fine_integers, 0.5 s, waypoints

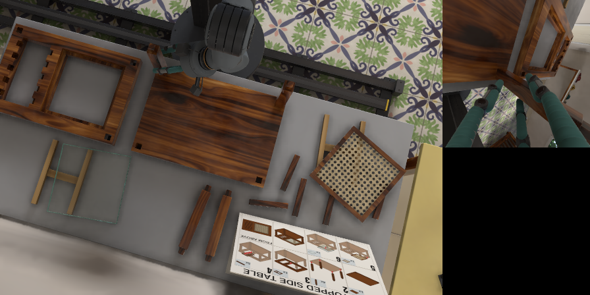R 349 -65 111, 2 -71 -70, 86 -34 37, 57. Base. Camera 735 231 1350, -15 -4 -99, -28 96 0
34853,-6451,11117,20765,12028,-4875,5651,0,0,0

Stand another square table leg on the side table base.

36288,-1938,14953,20907,12069,-4776,5650,0,-31,0
